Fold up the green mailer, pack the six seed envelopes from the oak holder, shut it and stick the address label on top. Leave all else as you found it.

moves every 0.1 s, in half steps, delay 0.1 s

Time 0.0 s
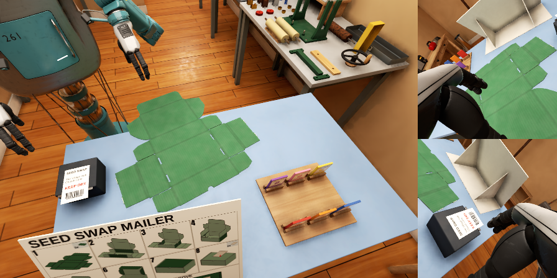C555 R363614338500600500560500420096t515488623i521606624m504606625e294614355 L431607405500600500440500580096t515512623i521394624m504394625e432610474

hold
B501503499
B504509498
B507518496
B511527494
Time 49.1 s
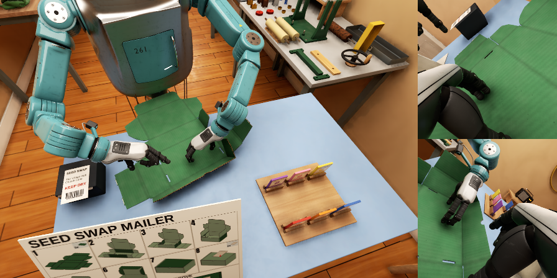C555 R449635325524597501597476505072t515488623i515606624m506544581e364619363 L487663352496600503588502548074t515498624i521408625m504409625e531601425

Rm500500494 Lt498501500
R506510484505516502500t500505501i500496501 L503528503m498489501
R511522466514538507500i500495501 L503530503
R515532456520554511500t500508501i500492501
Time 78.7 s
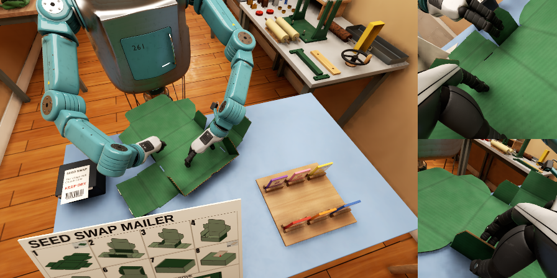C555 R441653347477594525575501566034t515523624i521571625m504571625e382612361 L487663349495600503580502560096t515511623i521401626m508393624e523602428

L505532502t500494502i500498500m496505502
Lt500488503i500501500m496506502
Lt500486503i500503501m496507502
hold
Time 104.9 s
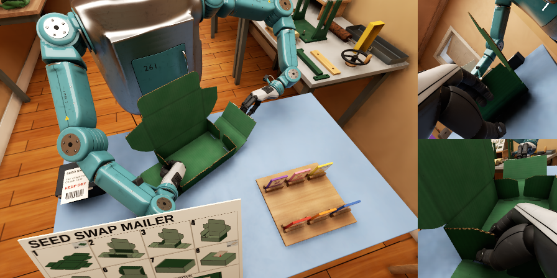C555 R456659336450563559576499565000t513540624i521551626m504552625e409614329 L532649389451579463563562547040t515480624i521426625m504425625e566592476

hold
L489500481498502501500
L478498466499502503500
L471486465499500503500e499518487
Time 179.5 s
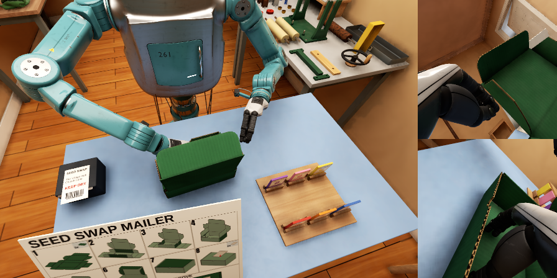C555 R471657344500600500598500518082t515499625i521596626m504597626e387578359 L524623344478573435522569569000t514452622i521448626m504451624e575628452

R489388500500506500500m500503500e468428508 L554474526568494480500t501509502i500498499m500495501
R462410498498518496500e443434519 L559482495567492483500t501514502i500494500m500490501
R431432494499532494500e419436534 L565486464560486488500t500513501i500490500m500488500
R405450492498544490500t500499500 L559486432550472493500t500515500i500485500m500486500
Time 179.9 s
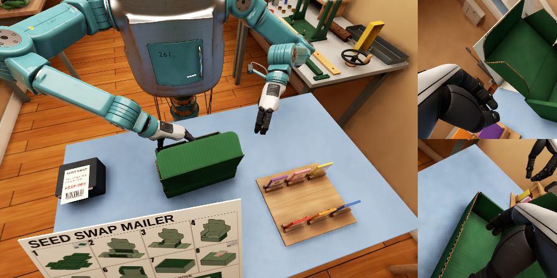C555 R463637343503600499600497505090t515494624i521599625m504600626e376563363 L537620345491596475522527594010t515465624i521441625m504441625e586610434

R389462493498552490500e383460568 L551492405538456496500i500489500m500489500
R384470495497554488500e377498582 L541500387529444496500t500507500
R386470494499556487500e380532593 L535508388520442495500
R385468493497556488500e391538604 L526526412513454494500
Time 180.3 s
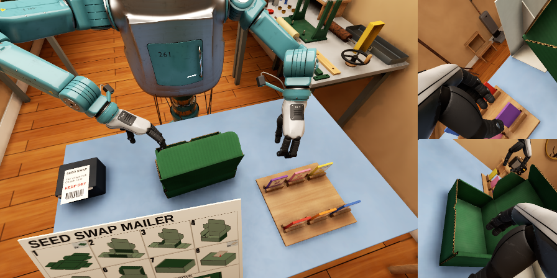C555 R440629342510599494593488466091t515494624i521599625m504600626e350561380 L547620325498600497487503599031t515476624i521430625m504430625e574606408

R383468493498556490500e408538612 L519550439506468495500
R386468494498556490500 L511574466503482497500
R394470493498552490500 L503584488
R432482495498532495500 L499560498
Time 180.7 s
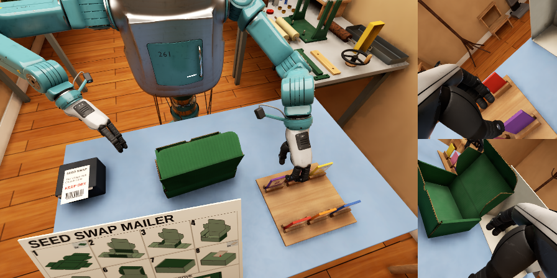C555 R416622340515598486571480433091t515494624i521599625m504600626e333570404 L549633317500600501472499596032t515477624i521430625m504430625e568609404

R475494498499512498500
hold
hold
hold
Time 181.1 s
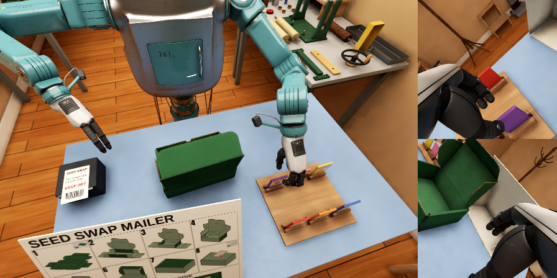C555 R413621340515598485567479429091t515494624i521599625m504600626e332571407 L549635317500600500472500596032t515477624i521430625m504430625e568611404

L500502500
hold
R501500502 L498502501
hold
hold
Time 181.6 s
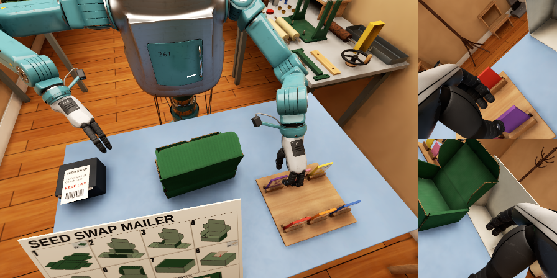C555 R413621340515598485567479429091t515494624i521599625m504600626e332571407 L549636317500600500472500596032t515477624i521430625m504430625e568611405

hold
L500528500t501499500
L497554499t501494499i500503499m500501500
L497560499t500498500i500502500
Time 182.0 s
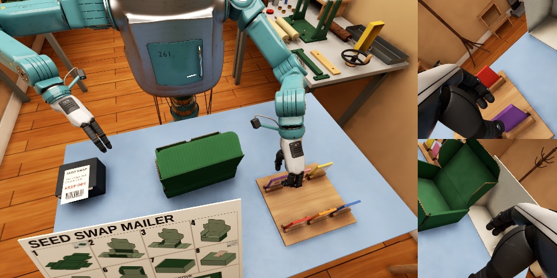C555 R413621340515598485567479429091t515494624i521599625m504600626e332571407 L549641317500600500472500596031t515475624i521431625m504430625e568613406

L499546498t500496500i500504500m500504500
L502526499t500498501
Li500504500m500504500
Lt500497500i500504500m500504500
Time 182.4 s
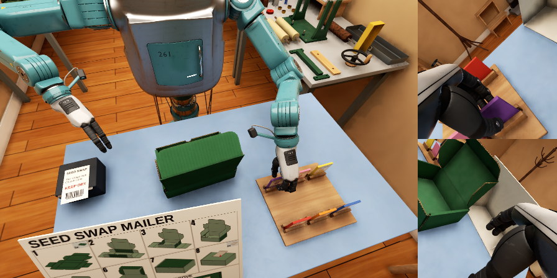C555 R413621340515598485567479429091t515494624i521599625m504600626e332571407 L549648316500600500472500596023t515472624i521435625m504434625e567615407

Lt500496500i500504500m500504500
Lt500495500i500504500m500504500
Li500504500m500504500
Lt500496500i500504500m500504500
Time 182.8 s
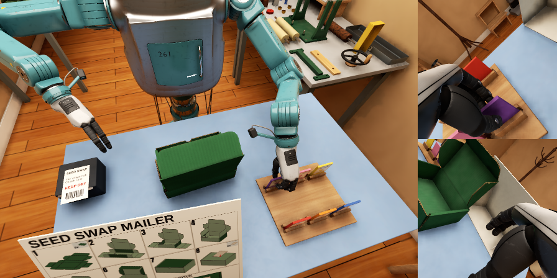C555 R413621340515598485567479429091t515494624i521599625m504600626e332571407 L549648316500600500472500596013t516467624i521440625m504439625e567615407

Lt500496500i500504500m500504500
Lt500495500i500504500m500504500
Lt499495500i500504500m500504500
Lt499495500i500505500m500504500
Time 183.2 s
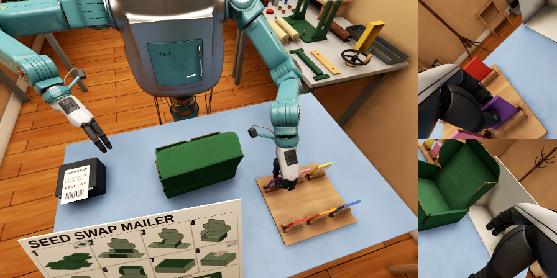C555 R413621340515598485567479429091t515494624i521599625m504600626e332571407 L549648316500600500472500596005t515463625i521444625m504443625e567615407

Lt499500500i499500500m500505500
Lt501492497i500504498m500501499
Lt502484494i499508496m500503498
Lt502478491i499512495m500504497
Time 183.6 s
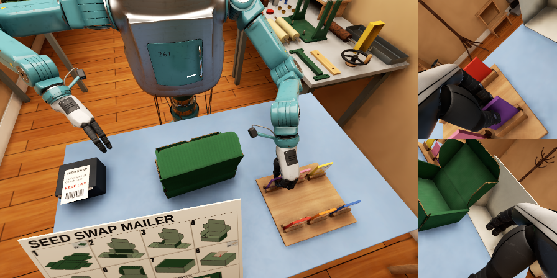C555 R413621340515598485567479429091t515494624i521599625m504600626e332571407 L549648316500600500472500596002t515461624i521445625m504444625e567615407

Lt502481492m501506497
Li499513495
hold
Lt502482493
hold
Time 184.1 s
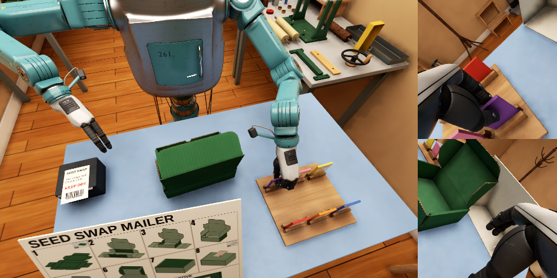C555 R413621340515598485567479429091t515494624i521599625m504600626e332571407 L549648316500600500472500596001t515461624i520445625m505444625e567615407

L500498500
hold
hold
hold
L500460500
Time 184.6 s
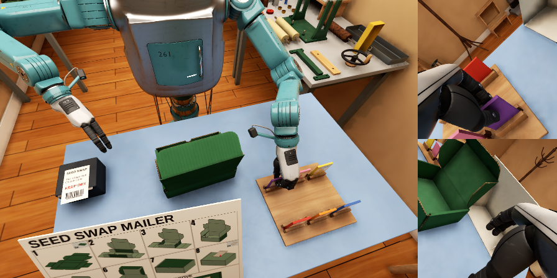C555 R413621340515598485567479429091t515494624i521599625m504600626e332571407 L549647316500600500472500596001t515461624i520445625m505445625e567615407

L498418501
L499390503
L498388510498506501500
L488408536495520502500
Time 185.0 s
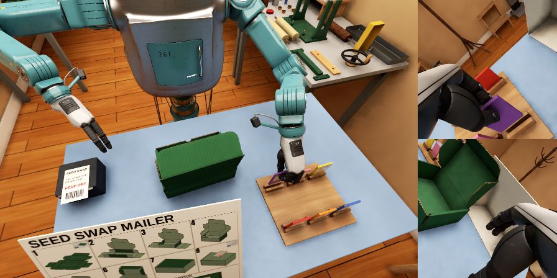C555 R413621340515598485567479429091t515494624i521599625m504600626e332571407 L549630317500600500473501596001t515461624i520445625m505445625e569608403

L478438569490534502500
L470470599486550502500e562508584
L460492617482560504500e568510612
L444502615482564504500
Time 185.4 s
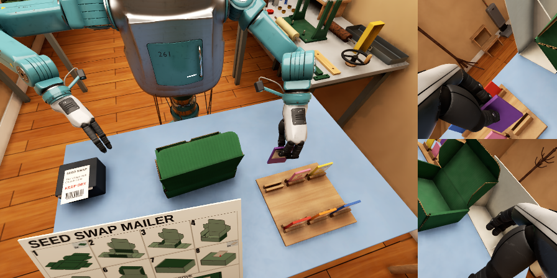C555 R413621340515598485568479429091t515494624i521599625m504600626e332571407 L544618332498600490501510600001t515461624i520445625m505445625e580609419

L427504601485562505500
L405508578485556505500
L389510556485550505500
L381512532484542507500
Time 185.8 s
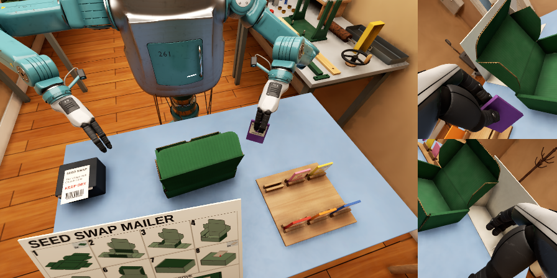C555 R413621340515598485567479429091t515494624i521599625m504600626e332571407 L527619351490597480541522588001t515461624i520445625m505445625e584611431

L380514510483532510500
L383520483480520513500
L387524459477508517500
L396530450476502520500
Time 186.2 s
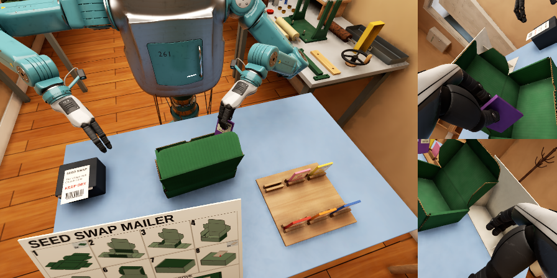C555 R413621340514598485567479429091t515494624i521599625m504600626e332571407 L501622351478593470556538574001t515461624i520445625m505445625e571624424

L408540451475500518500
L431562459479500516500
L454582466484500514500
L472590471487498510500
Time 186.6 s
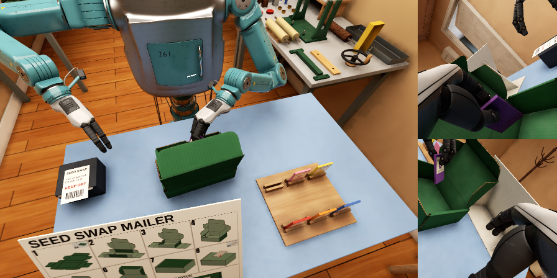C555 R413621340514598485567479429091t515494624i521599625m504600626e332571407 L483632341467584456550555567001t515461624i520445625m505445625e558635426

L482586475488498508500
L488572483
L492554488t502486495i500509496m500505497
L497532493506500495500t501495499i500503499m500502499
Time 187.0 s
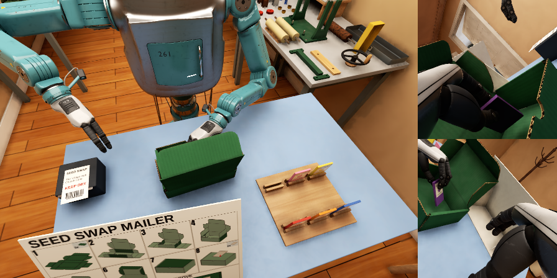C555 R413621340515598485567479429091t515494624i521599625m504600626e332571407 L479648336463579451548561563001t515461624i520445625m505445625e553639429

L499516498515500489500t500501500i500499500m500499500
L500510500520500487500t500501500i500499500m500498500
L500510500519500485500t500501499i500498500m500498500
L501516497521500484500t500502499i500498500m500497500
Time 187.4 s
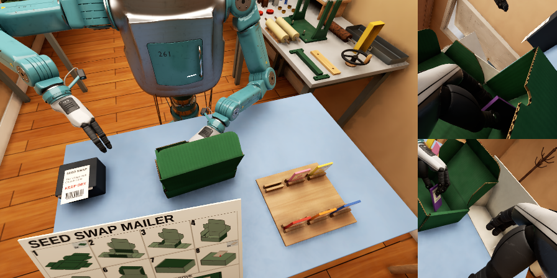C555 R413621340515598485567479429091t515494624i521599625m504600626e332571407 L479653336470586460552551569005t515463625i520444625m505443625e552637425

L502522499523500483500i500498500
L500526500523500483500t500508500i500492500m500493500
L501526502521500484500t500514500i500486499m500488500
L506520508519500485500t500513500i501486499m500487500
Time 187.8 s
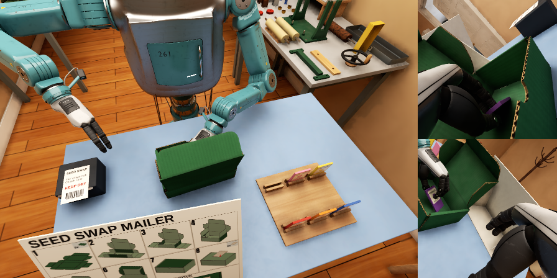C555 R413621340514598485567479429091t515494624i521599625m504600626e332571407 L479657337481595474557533575019t515470624i520437625m505437625e550635418

L510512513517500488500t500510499m499489500
L512504517513500490500t500503500i501499500m499496500
L512504517511500491500t500498500m500502500
L509502509508500494500t500496501i500503501
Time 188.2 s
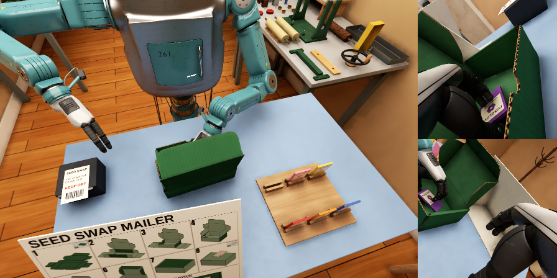C555 R413621340515598485568479429091t515494624i521599625m504600626e332571407 L482660340489598485559519578040t515481624i521427625m504425625e551634416

L503500503m500503501
Lm500502500
Lt500499500i500501500m500501500
L501492502
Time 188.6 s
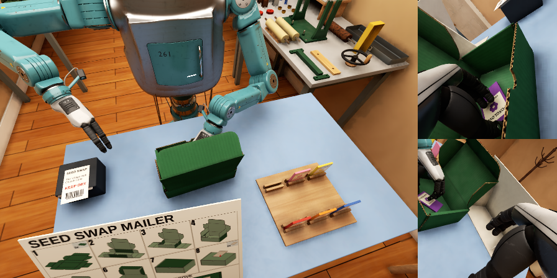C555 R413621340515598485567479429091t515494624i521599625m504600626e332571407 L483660341491599487559516579033t515477625i521429626m504429625e551633416

L505448506
L509400511
L519382518
L532388523499500503500
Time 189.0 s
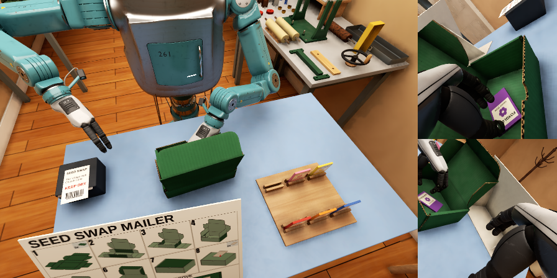C555 R413621340515598485567479429091t515494624i521599625m504600626e332571407 L484646342491599487559516579033t515477624i521430625m504429625e554629411

L559408535495500504500
L586428545492500506500
L601442549493498508500
L606448545493496508500
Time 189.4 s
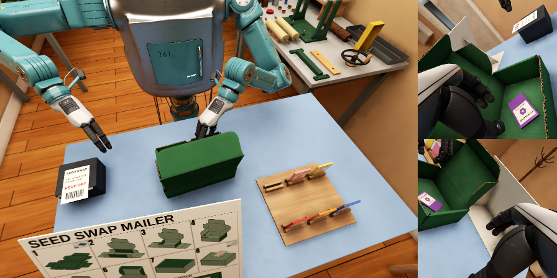C555 R413621340515598485567479429091t515494624i521599625m504600626e332571407 L498628350487598482558522578033t515477624i521430625m504429625e568623418

L610460525497488503500
L614472506503478501500
L617482483509468500500e541468538
L620490466513460499500e525474517
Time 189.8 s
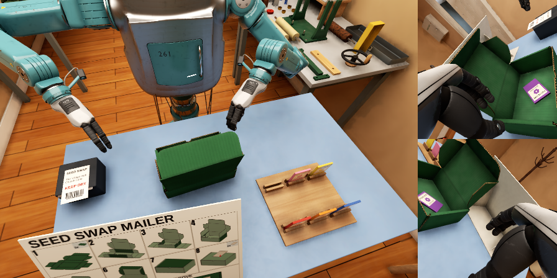C555 R413621340515598485567479429091t515494624i521599625m504600626e332571407 L522620354487597480548524584033t515477624i521430625m504429625e581615431

L616496450514454498500
L611496439515450495500
L602498425515448495500
L594500416515446495500
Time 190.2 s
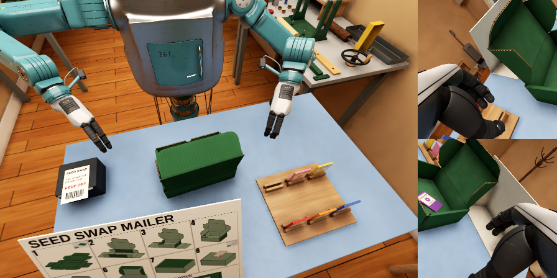C555 R413621340515598485567479429091t515494624i521599625m504600626e332571407 L546618343494599487517514598033t515477624i521430625m504429625e583611426

L588504412515446495500
L580510418515450495500
L561528435511462495500
L540550458507474497500
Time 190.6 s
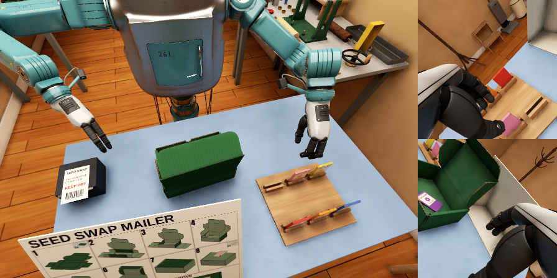C555 R413621340514598485567479429091t515494624i521599625m504600626e332571407 L564620326498600498481502598033t515477624i521430625m504429625e577607412

L521572478503486497500
L505582491
L499556498
L498522501
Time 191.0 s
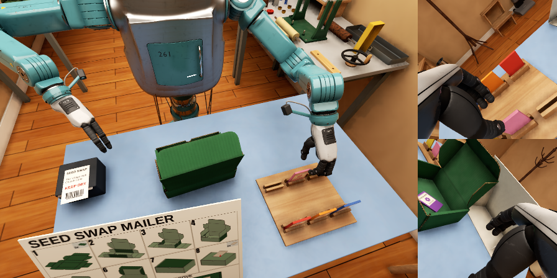C555 R413621340515598485568479429091t515494624i521599625m504600626e332571407 L568635322500600501472499596033t515477624i521430625m504429625e575611413

hold
L500500500
L500504500t500497500i500503500m500503500
L500528500m500501500
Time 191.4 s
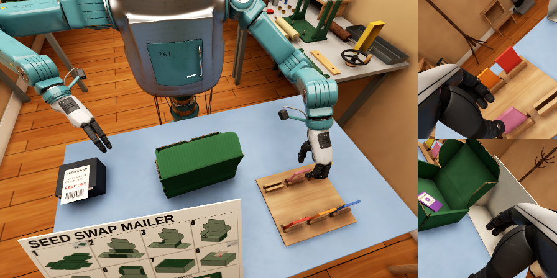C555 R413621340515598485567479429091t515494624i521599625m504600626e332571407 L568636322500600500472500596033t515477624i521430625m504429625e575612413

L500552500t501491498i500506499m500503499
L500556500t500496500i500504500m500504500
L500546500t500496500i500505500m500504500
L500526500m500504501
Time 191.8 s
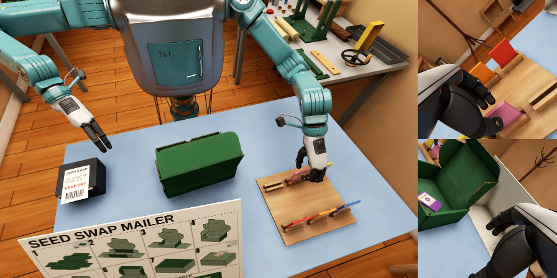C555 R413621340515598485567479429091t515494624i521599625m504600626e332571407 L568645322500600500472500596021t516470624i521435625m504434625e573616415

Lm500501500
Lt500491498i500506498m500503499
Lt500497500i500503500m500505500
Lt500497500i500504500
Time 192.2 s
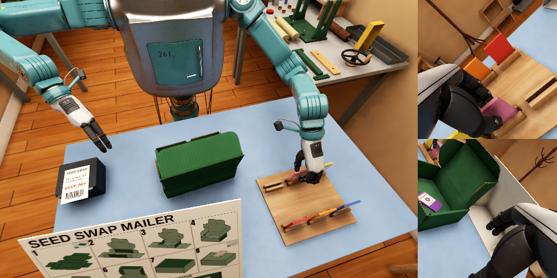C555 R413621340515598485567479429091t515494624i521599625m504600626e332571407 L568647322500600500472500596012t515466623i521440624m504437625e573616415

Lt500499501m500504500
Lt500498501i500504501m500505500
Lt500497500i500504500m500505500
Lt500496500i500505500m500505500
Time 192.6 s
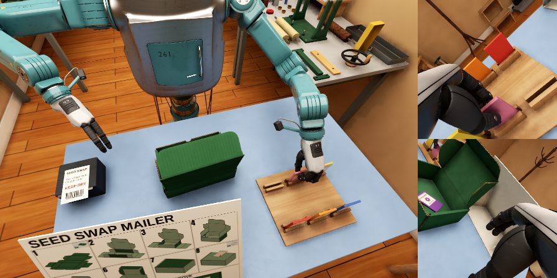C555 R413621340515598485567479429091t515494624i521599625m504600626e332571407 L568647322500600500472500596006t515464625i521443626m504443625e573616415

Li500506500m500505500
Lt500496499i500503499m500501499
Lt501488496i499507497m500503498
Lt502481492i499511494m500505496
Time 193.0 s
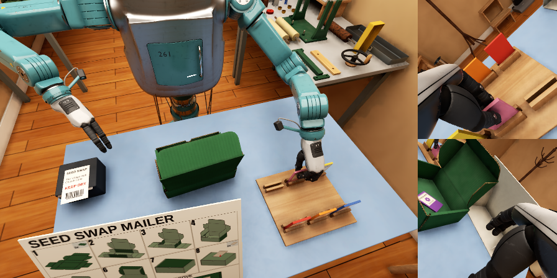C555 R413621340515598485567479429091t515494624i521599625m504600626e332571407 L568647322500600500472500596003t515464625i521446626m504446626e573616415

Lt502480492i499512494
Lt502480492i499513494m500507497
Lt502481493
hold
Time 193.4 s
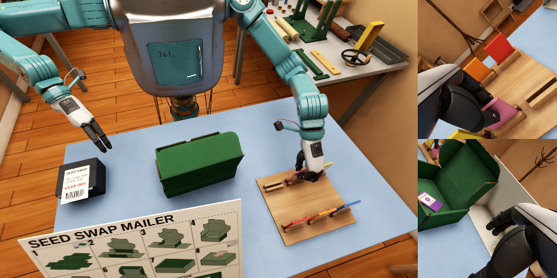C555 R413621340515598485567479429091t515494624i521599625m504600626e332571407 L568647322500600500472500596001t515462624i521446625m504446625e573616415

hold
L500462500
L500422500
L498394501
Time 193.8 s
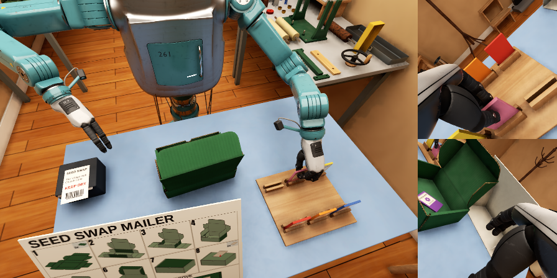C555 R413621340515598485568479429091t515494624i521599625m504600626e332571407 L568642322500600500472500596001t515462624i521446625m504446625e574613414

L494390505500504500500
L479406521496514502500
L460434542493524503500
L437466565488538503500
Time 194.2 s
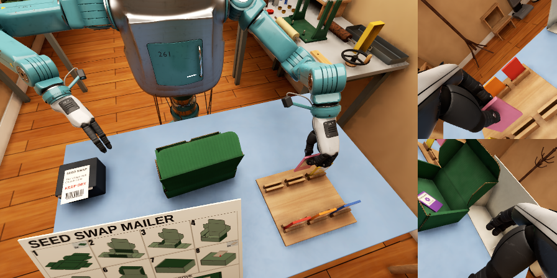C555 R413621340515598485567479429091t515494624i521599625m504600626e332571407 L565621325500600498479502598001t515462624i521446625m504446625e577608413

L420488582486550502500e532516571
L410500587484554503500e530516576
L404502585485554505500
L397504573486552504500
